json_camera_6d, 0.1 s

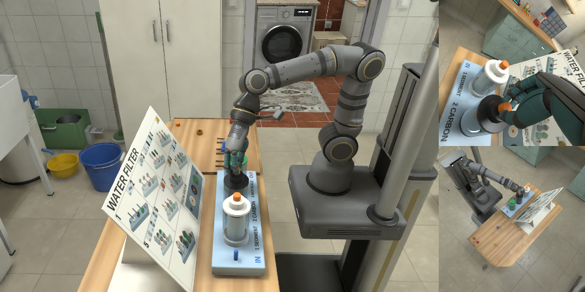R 44 56 837, 3 83 55, -55 48 -69, 11, tips 12 27 104, 20 51 105, 5 51 106. Base. Camera 684, 0 -84 -55
{"arm": {"position": [0.044, 0.056, 0.837], "rotation": [0.837, 0.277, -0.472, -0.546, 0.478, -0.688], "gripper": 0.011, "thumb": [0.012, 0.027, 0.104], "index": [0.020, 0.051, 0.105], "middle": [0.005, 0.051, 0.106]}, "base": [0.000, 0.000, 0.000]}

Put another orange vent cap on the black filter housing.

{"arm": {"position": [0.044, 0.057, 0.838], "rotation": [0.837, 0.277, -0.471, -0.546, 0.478, -0.689], "gripper": 0.000, "thumb": [0.013, 0.036, 0.102], "index": [0.018, 0.046, 0.104], "middle": [0.005, 0.044, 0.103]}, "base": [0.000, 0.000, 0.000]}
